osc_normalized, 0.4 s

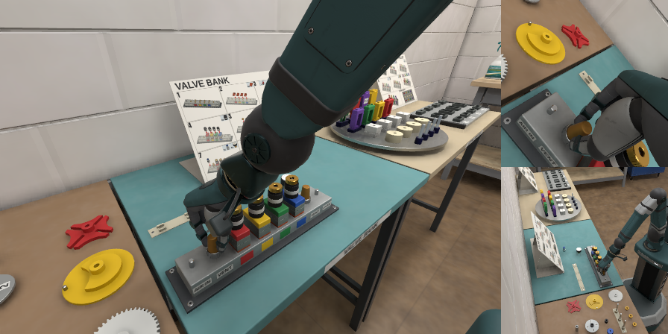R 477 -97 62, 0 0 -100, 96 -26 -1, 6, tips 9 30 124, 17 58 126, 7 45 69. Base. Camera 297 138 360, 36 -80 -47, -92 -40 -2

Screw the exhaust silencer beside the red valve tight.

[0.000, 0.000, 0.000, 0.000, 0.000, 0.000, 0.72, -0.009, -0.089, 0.016, -0.018, 0.090, 0.016, 0.000, 0.000, 0.000, 0.000, 0.000, 0.000]
